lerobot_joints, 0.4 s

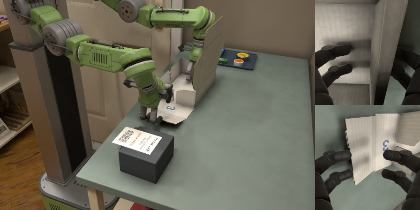R joints 16 -20 76 41 75 -127 -51, 481 -187 49, 5 50 -86, 8 86 51, 48, tips 19 -32 132, 18 32 130, -18 32 130, -18 -34 132. L joints -6 -8 61 44 41 -119 -49, 517 149 0, 1 -2 -100, 10 100 -2, 50, tips 18 32 131, 18 -33 130, -18 -33 130, -18 32 131. Torso joints 753. Base. Camera 775 -932 597, -31 77 -55, 93 38 0
{"right_j1.pos": 16.5, "right_j2.pos": -20.1, "right_j3.pos": 75.5, "right_j4.pos": 41.3, "right_j5.pos": 75.5, "right_j6.pos": -127.0, "right_j7.pos": -50.9, "right_grip.pos": 38, "right_thumb_x.pos": 18.7, "right_thumb_y.pos": -31.9, "right_thumb_z.pos": 131.9, "right_index_x.pos": 18.4, "right_index_y.pos": 31.9, "right_index_z.pos": 130.4, "right_middle_x.pos": -18.4, "right_middle_y.pos": 31.8, "right_middle_z.pos": 130.4, "right_ring_x.pos": -18.4, "right_ring_y.pos": -33.7, "right_ring_z.pos": 131.9, "left_j1.pos": -5.8, "left_j2.pos": -8.1, "left_j3.pos": 61.0, "left_j4.pos": 44.1, "left_j5.pos": 41.4, "left_j6.pos": -119.1, "left_j7.pos": -49.3, "left_grip.pos": 40, "left_thumb_x.pos": 18.0, "left_thumb_y.pos": 32.5, "left_thumb_z.pos": 130.9, "left_index_x.pos": 18.4, "left_index_y.pos": -33.4, "left_index_z.pos": 130.2, "left_middle_x.pos": -18.4, "left_middle_y.pos": -33.5, "left_middle_z.pos": 130.4, "left_ring_x.pos": -18.4, "left_ring_y.pos": 32.1, "left_ring_z.pos": 131.1, "t1.pos": 752.5, "forward.pos": 0.0, "left.pos": 0.0, "turn_left.pos": 0.0}

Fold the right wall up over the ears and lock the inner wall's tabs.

{"right_j1.pos": 8.1, "right_j2.pos": -20.6, "right_j3.pos": 71.3, "right_j4.pos": 46.4, "right_j5.pos": 60.9, "right_j6.pos": -121.0, "right_j7.pos": -48.7, "right_grip.pos": 38, "right_thumb_x.pos": 18.7, "right_thumb_y.pos": -31.9, "right_thumb_z.pos": 131.3, "right_index_x.pos": 18.4, "right_index_y.pos": 32.1, "right_index_z.pos": 130.5, "right_middle_x.pos": -18.4, "right_middle_y.pos": 32.0, "right_middle_z.pos": 130.4, "right_ring_x.pos": -18.4, "right_ring_y.pos": -32.2, "right_ring_z.pos": 130.8, "left_j1.pos": -6.7, "left_j2.pos": -7.8, "left_j3.pos": 59.6, "left_j4.pos": 43.9, "left_j5.pos": 39.4, "left_j6.pos": -117.8, "left_j7.pos": -49.0, "left_grip.pos": 48, "left_thumb_x.pos": 17.9, "left_thumb_y.pos": 31.7, "left_thumb_z.pos": 131.2, "left_index_x.pos": 18.4, "left_index_y.pos": -43.3, "left_index_z.pos": 136.2, "left_middle_x.pos": -18.4, "left_middle_y.pos": -41.5, "left_middle_z.pos": 134.4, "left_ring_x.pos": -18.4, "left_ring_y.pos": 32.1, "left_ring_z.pos": 130.6, "t1.pos": 748.3, "forward.pos": 0.0, "left.pos": 0.0, "turn_left.pos": 0.0}
